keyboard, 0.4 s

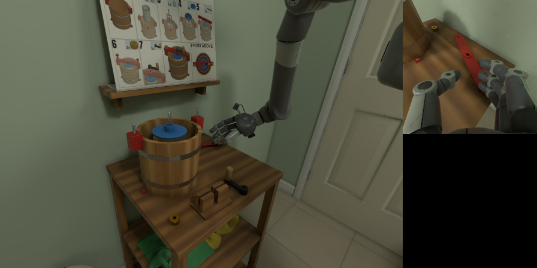R 92 384 792, -83 55 9, 11 2 99, 38, tips 0 -32 175, 30 29 178, 0 30 178, -30 32 179. Base. Camera 438, 2 42 91, 100 -5 0

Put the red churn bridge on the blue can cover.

> d25 s31 ring 0 -1 -1
